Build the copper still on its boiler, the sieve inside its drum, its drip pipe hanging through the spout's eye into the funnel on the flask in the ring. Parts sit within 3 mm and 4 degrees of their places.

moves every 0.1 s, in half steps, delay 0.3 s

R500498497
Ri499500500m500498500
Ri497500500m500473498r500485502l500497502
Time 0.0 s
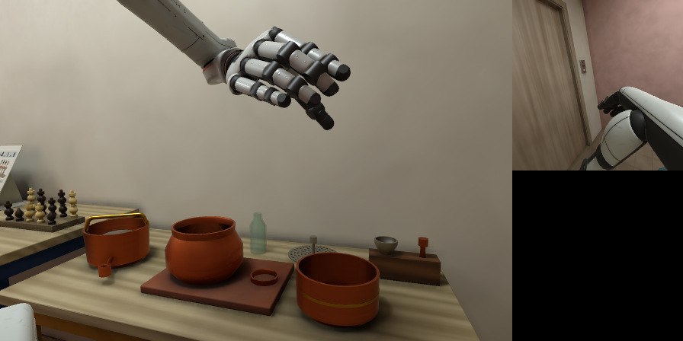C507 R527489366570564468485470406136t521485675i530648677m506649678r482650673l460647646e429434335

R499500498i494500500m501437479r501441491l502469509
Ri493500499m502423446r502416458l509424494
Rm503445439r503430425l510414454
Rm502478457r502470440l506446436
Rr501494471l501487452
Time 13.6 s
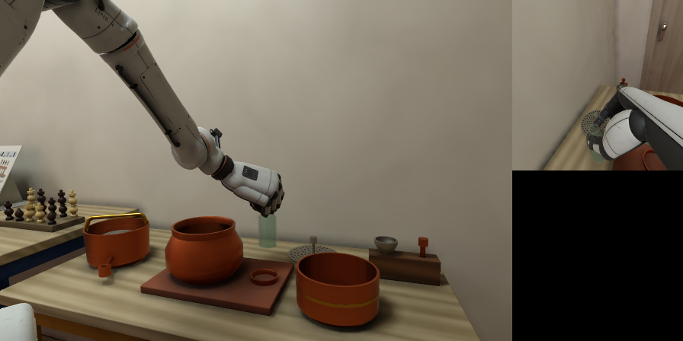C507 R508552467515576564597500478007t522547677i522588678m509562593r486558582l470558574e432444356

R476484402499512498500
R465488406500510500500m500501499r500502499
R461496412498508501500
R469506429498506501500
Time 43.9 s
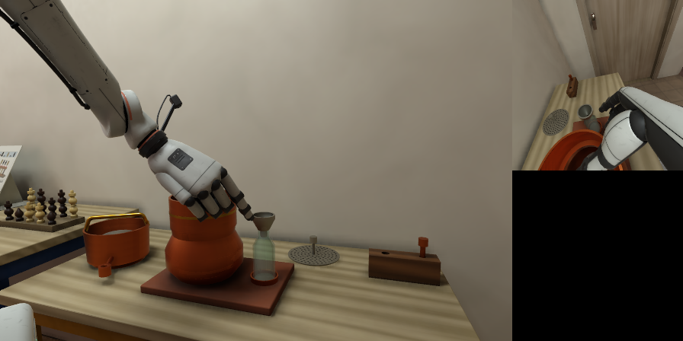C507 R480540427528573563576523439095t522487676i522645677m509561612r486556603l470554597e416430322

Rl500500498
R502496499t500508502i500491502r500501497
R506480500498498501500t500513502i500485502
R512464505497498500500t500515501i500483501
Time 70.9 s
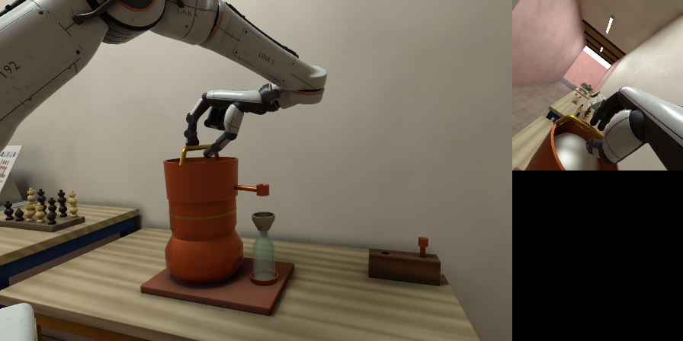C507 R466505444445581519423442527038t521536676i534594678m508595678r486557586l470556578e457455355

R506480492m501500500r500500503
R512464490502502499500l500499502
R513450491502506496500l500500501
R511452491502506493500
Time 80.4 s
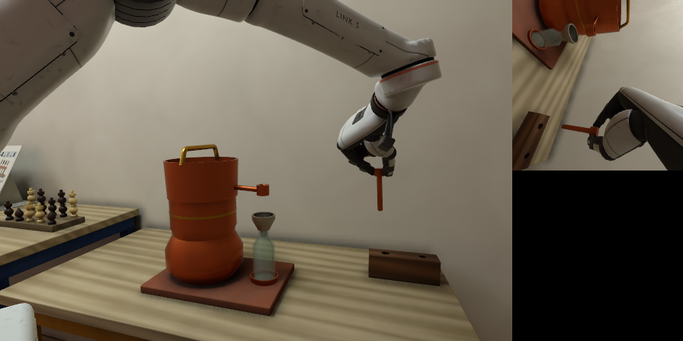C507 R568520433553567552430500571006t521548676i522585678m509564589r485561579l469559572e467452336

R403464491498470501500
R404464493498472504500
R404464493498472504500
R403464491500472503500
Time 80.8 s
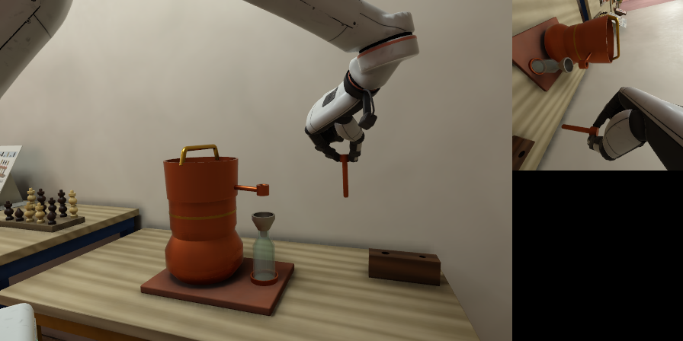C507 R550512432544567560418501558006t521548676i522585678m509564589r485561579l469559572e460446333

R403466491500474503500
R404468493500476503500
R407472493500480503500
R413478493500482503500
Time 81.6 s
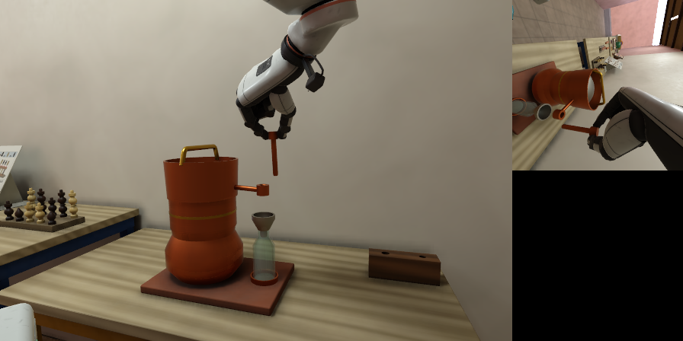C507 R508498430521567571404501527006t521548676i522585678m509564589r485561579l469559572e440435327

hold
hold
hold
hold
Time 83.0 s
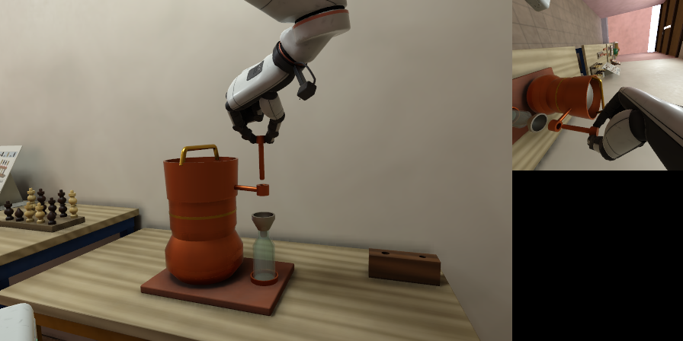C507 R504502430515568572403497523006t521548676i522585678m509564589r485561579l469559572e441435328

R499536498
R499546498
R497550497
R499548496
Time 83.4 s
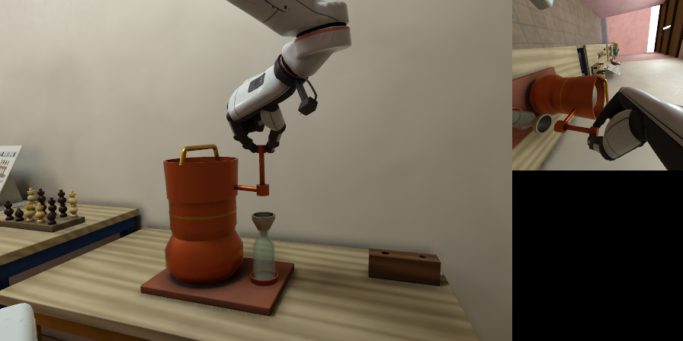C507 R504507430515568572403497523006t521548676i522585678m509564589r485561579l469559572e442436328

R499548496
R499544498
R497532497
R497520497
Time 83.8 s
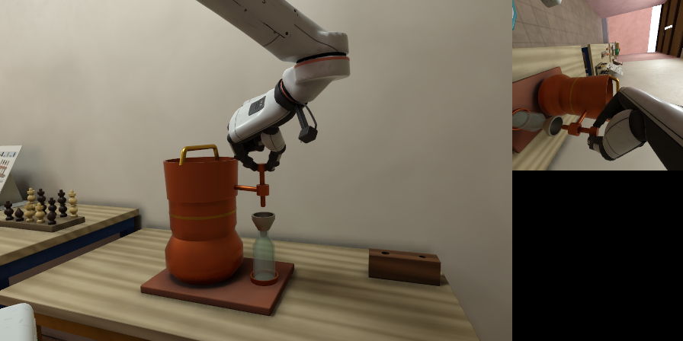C507 R504520430515568572403497523006t521548676i522585678m509564589r485561579l469559572e445437330

R497508497
hold
hold
Rt500507498i501492498
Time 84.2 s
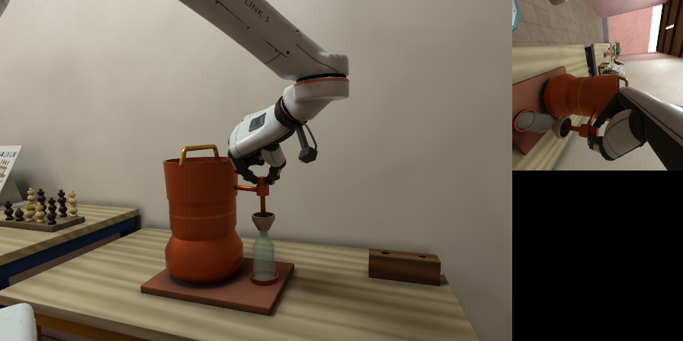C507 R504526430515568572403497523006t521548676i522585678m509564589r485561579l469559572e446438331

Rt501500500i500499500
Rt500499500i500501500
Rt500499500i500502500
Rt500498500i500502500
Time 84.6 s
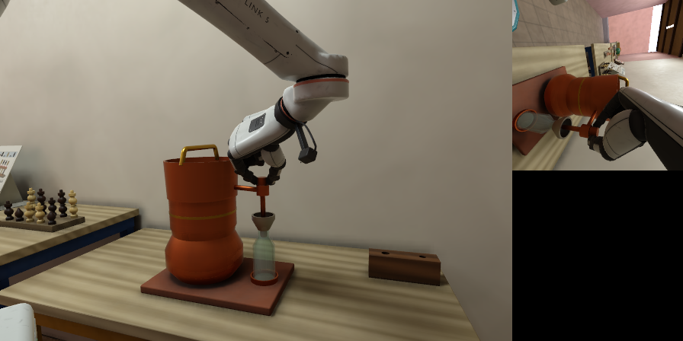C507 R504526430515568572403497523007t521547676i522585678m509564589r485561579l469559572e446438331

Rt500498500i499503500
Rt500492500i499508500m500497504r500498505l501498505
Rt500492500i499509500m500499505l500498505
Rm499498511r500497509l501497508
Rm499501507r500499506l500499505
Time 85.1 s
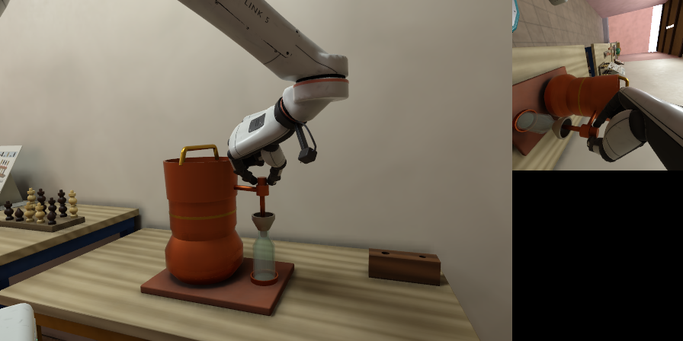C507 R504526430515568572403497523012t521544677i522588678m509564589r485561579l469559572e446438331

Rm500500504r500500505l500500504
Rm500500503r500500503l501500502
R499488493m500500503r500500503l501500502
R496472483m500500503l501500502
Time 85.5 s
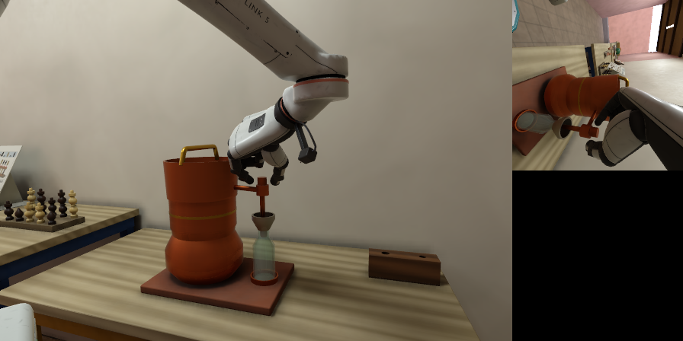C507 R504526430515568572403497523022t521536677i521597678m509562599r486558589l469556580e446438331

R494458471m500500503r500499502l501500502
R493450467m500500503
R493442461m500500503r500499501l501499501
R491434455
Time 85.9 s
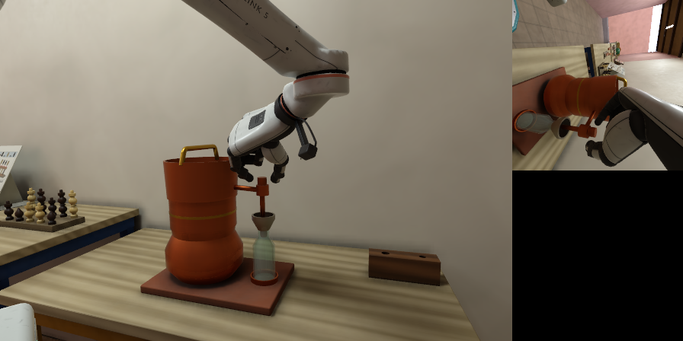C507 R503522427515568572403497523022t521536677i521597678m509562602r486558592l469556583e443436328

R488430449
R489430447
R489438454
R493450464
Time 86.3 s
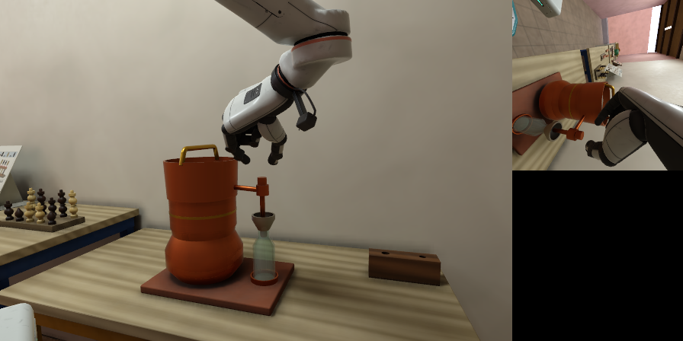C507 R502509419515567572403497523022t521536677i521597678m509561605r486557593l470555584e436433322

R496468477
hold
R499498498
hold
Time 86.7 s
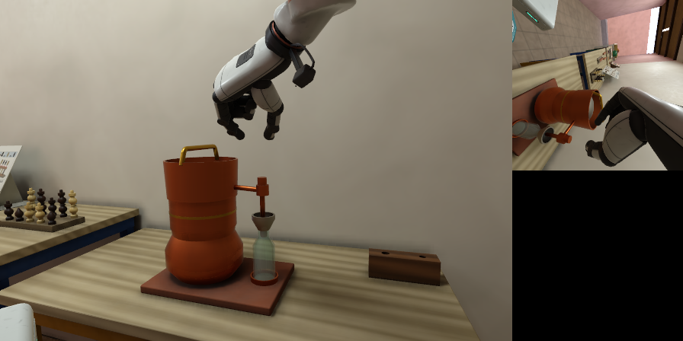C507 R500498410515567572403497523022t521536677i521597678m509561605r486557593l470555584e431431319

hold
hold
hold
hold
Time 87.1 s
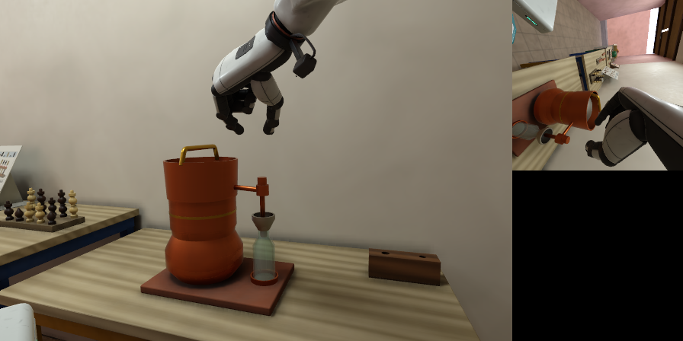C507 R499496409515568572403497523022t521536677i521597678m509561605r486557593l470555584e430431319

hold
hold
hold
hold
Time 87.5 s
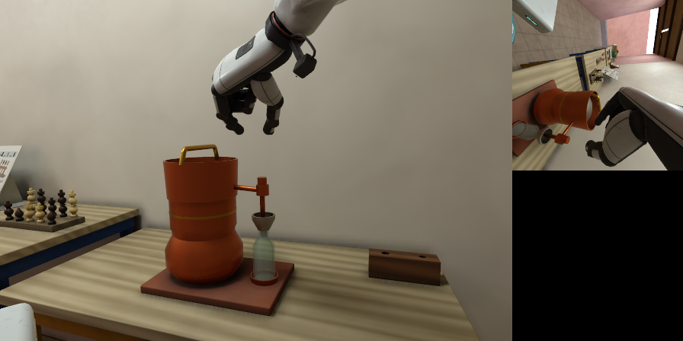C507 R499496409515568572403497523022t521536677i521597678m509561605r486557593l470555584e430431319

hold
hold
hold
hold
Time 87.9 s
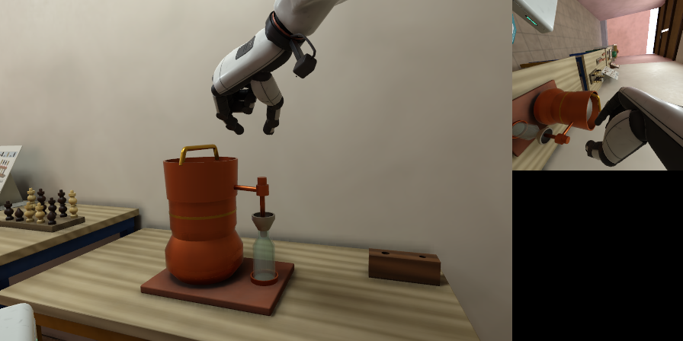C507 R499496409515568572403497523022t521536677i521597678m509561605r486557593l470555584e430431319

done
